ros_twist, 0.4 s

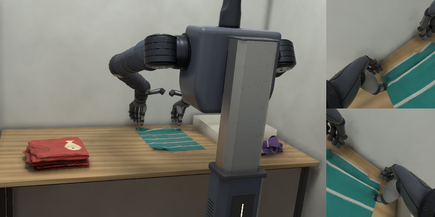R 696 -100 50, 1 6 -100, 100 5 1, 50, tips 15 15 125, 21 80 125, 4 79 125, -13 80 122, -28 82 110. L 705 91 52, -4 -4 -100, -100 6 4, 39, tips 15 -20 125, 21 -74 125, 4 -74 125, -12 -74 121, -28 -76 109. Base. Camera -1134 630 610, 91 -32 -24, -32 -95 7

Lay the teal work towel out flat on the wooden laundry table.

right_twist: {linear: {x: -0.017, y: 0.006, z: -0.027}, angular: {x: -0.03, y: 0.01, z: 0.00}}
right_gripper: {position: 0.052}
right_thumb: {thumb_x: 0.000, thumb_y: 0.000, thumb_z: 0.000}
right_index: {index_x: 0.000, index_y: 0.000, index_z: 0.000}
right_middle: {middle_x: 0.000, middle_y: 0.000, middle_z: 0.000}
right_ring: {ring_x: 0.000, ring_y: 0.000, ring_z: 0.000}
right_little: {little_x: 0.000, little_y: 0.000, little_z: 0.000}
left_twist: {linear: {x: -0.006, y: 0.004, z: -0.054}, angular: {x: 0.02, y: 0.09, z: -0.01}}
left_gripper: {position: 0.040}
left_thumb: {thumb_x: 0.000, thumb_y: 0.000, thumb_z: 0.000}
left_index: {index_x: 0.000, index_y: 0.000, index_z: 0.000}
left_middle: {middle_x: 0.000, middle_y: 0.000, middle_z: 0.000}
left_ring: {ring_x: 0.000, ring_y: 0.000, ring_z: 0.000}
left_little: {little_x: 0.000, little_y: 0.000, little_z: 0.000}
cmd_vel: {linear: {x: 0.000, y: 0.000}, angular: {z: 0.000}}
